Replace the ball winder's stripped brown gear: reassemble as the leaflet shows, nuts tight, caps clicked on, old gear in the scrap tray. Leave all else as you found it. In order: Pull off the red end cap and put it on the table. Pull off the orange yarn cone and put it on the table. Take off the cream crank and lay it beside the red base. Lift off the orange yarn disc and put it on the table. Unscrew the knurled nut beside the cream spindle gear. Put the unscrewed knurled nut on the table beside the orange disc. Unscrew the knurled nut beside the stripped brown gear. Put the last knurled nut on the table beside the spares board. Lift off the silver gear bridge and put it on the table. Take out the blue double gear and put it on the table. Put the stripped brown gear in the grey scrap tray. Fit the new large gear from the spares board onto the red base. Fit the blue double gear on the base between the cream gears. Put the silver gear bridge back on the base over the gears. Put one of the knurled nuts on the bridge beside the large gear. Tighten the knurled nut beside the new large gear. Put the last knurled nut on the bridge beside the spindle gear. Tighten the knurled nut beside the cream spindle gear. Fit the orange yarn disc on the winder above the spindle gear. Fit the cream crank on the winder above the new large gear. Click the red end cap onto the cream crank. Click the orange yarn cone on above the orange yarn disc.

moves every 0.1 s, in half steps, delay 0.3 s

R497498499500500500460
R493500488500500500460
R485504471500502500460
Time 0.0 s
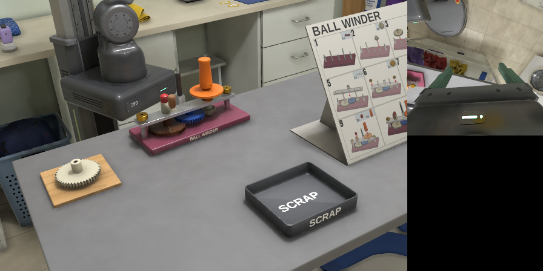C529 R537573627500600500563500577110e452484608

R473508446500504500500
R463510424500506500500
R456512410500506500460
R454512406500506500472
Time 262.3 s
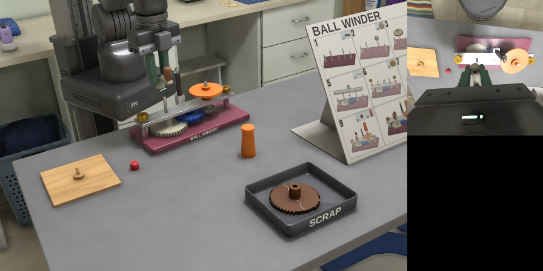C529 R471602496499600500581500558021e449488566

R499508503
hold
hold
hold
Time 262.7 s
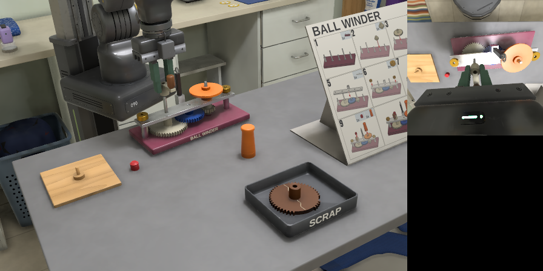C529 R472607496500600500584500555021e450489564

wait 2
R499500503
R497502503
R497504503
R498508501
R500510500
R501510502
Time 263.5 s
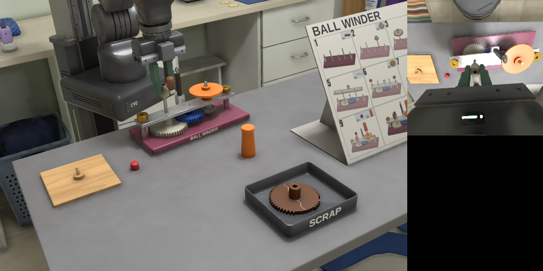C529 R472608497500600500584500555021e450489564

R499508503
R499510503
R499510503
R501510502
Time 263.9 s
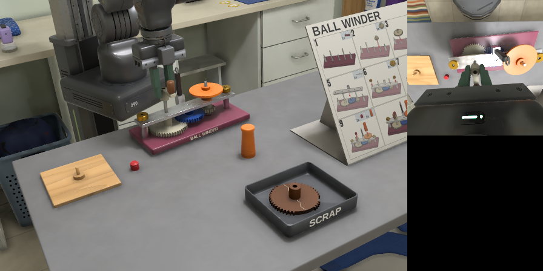C529 R472610497500600500584500555021e451490563

R499510503
R499510503
R499510503
R499510503
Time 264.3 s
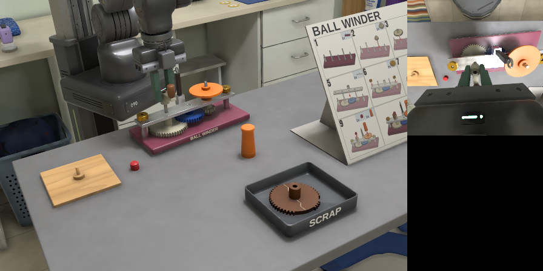C529 R472613497500600500584500555021e452491561

R499510503
R501510502
R501510502
R499510503
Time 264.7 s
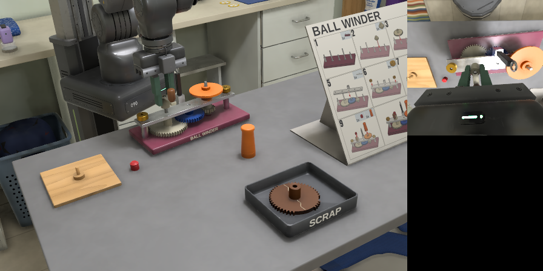C529 R472615497500600500584500555021e452491560

R499510503
R499506503
hold
hold
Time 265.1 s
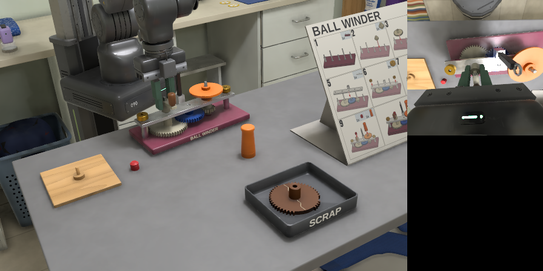C529 R472618497500600500584500555021e453492558

R499500503500502500521
hold
hold
hold
R500494500
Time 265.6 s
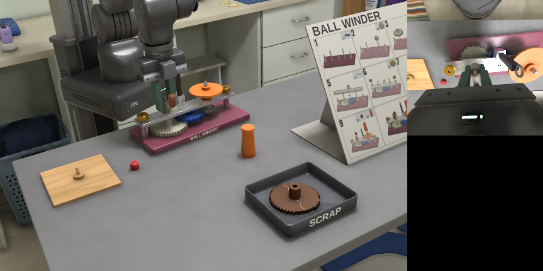C529 R472618497500600500584500554021e454492558

R499476498
R495456493
R488438479
R481434460
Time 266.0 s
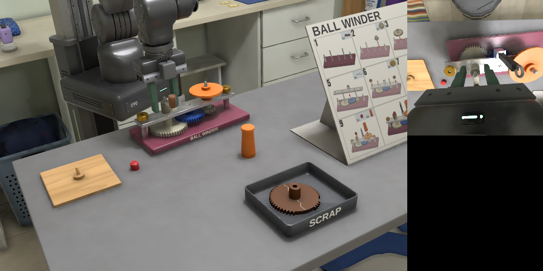C529 R472616496500600500584500554042e453492559

R474452441
R470484430
R469524428
R468552433
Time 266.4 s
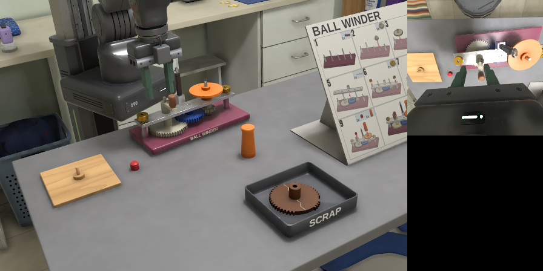C529 R468604488500600500584500554042e449490560

R469570435
R472574436498502501500
R475570443
R479560455
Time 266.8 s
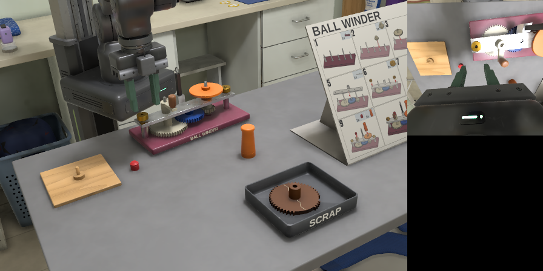C529 R461613472500600501584500554042e450498545

R488544473
R494528489
R497516497
R498510501
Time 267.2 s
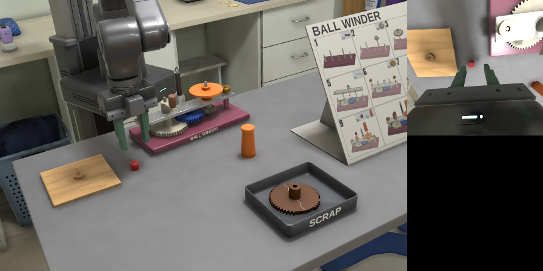C529 R456627462500600501585500553042e451507531

hold
hold
hold
hold
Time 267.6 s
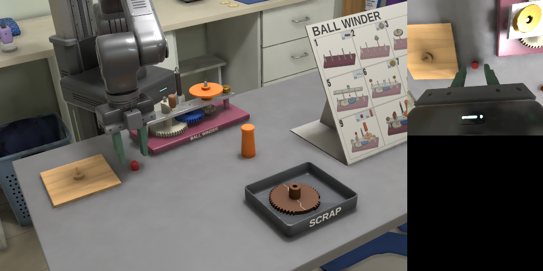C529 R456630461500600500585500553042e451509530

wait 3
R500510500
R500522500
R500524500
R499518503
R500510504
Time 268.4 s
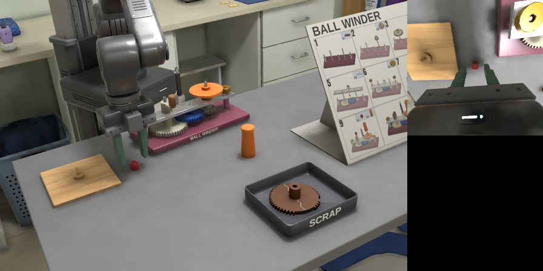C529 R456633460500600500585500553042e451510528

R499506503
hold
hold
hold
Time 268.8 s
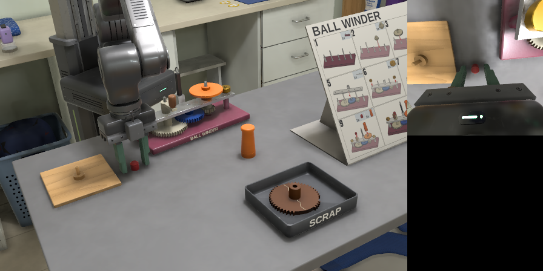C529 R456636461500600500585500553042e452512527

R501498502500500500460
R501498502500500500460
R500498504500500500460
R500498504
R499498503499500498477
hold
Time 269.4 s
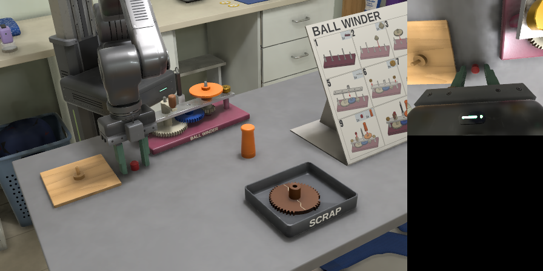C529 R456636461500600500585500553018e452512527

R501496502
R502480506
R504458511
R511438530
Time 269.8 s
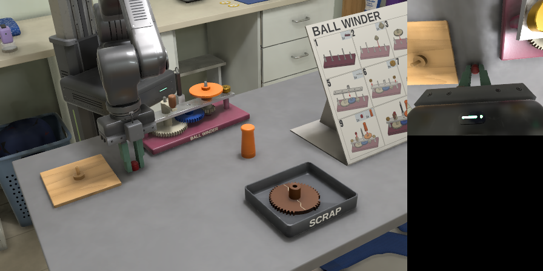C529 R456636461500600500585500553018e452512527

R520426552
R526420565501498502500
R528420569
R530422570
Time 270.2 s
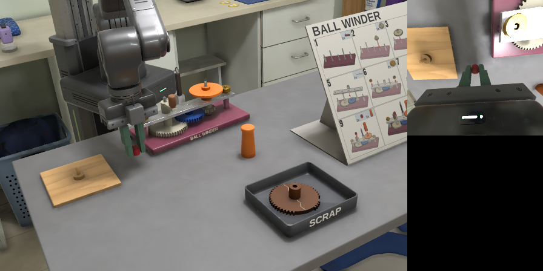C529 R459621468500600499585500553018e451504537

R531424572
R532442575500498500500
R531466576
R526494565
